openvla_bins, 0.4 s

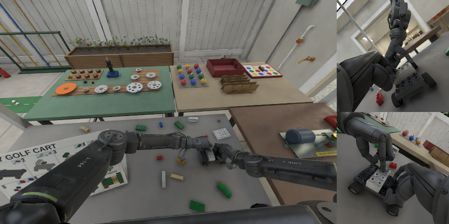R 260 228 647, -28 59 76, -9 -80 59, 16, tips 16 19 90, 16 58 92, 6 38 53, -9 36 47, -18 35 43. L 216 204 640, 64 54 55, -77 46 44, 0, tips 18 -37 67, 14 -43 105, 5 -37 63, -8 -34 56, -19 -32 50. Base. Head -4 49. Camera 1433, 0 -66 -75

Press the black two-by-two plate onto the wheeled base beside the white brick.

128 130 130 128 128 128 5 127 128 128 128 128 128 128 128 128 128 128 128 128 128 128 128 128 128 128 128 128 0 128 128 128 128 128 128 128 128 128 128 128 128 128 128 128 128 128 128 128 128
